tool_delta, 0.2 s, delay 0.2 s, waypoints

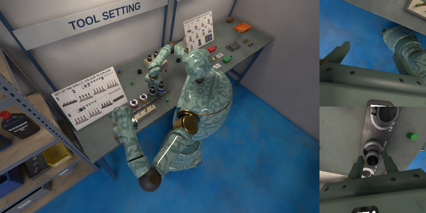R 12 964 816, 0 100 0, 93 0 -38, 47. L -121 827 360, 0 100 0, 70 0 72, 110. Base. Camera 1069, 6 83 56, 100 -7 0

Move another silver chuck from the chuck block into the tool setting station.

R528489470501500500505 L500500499500500499500
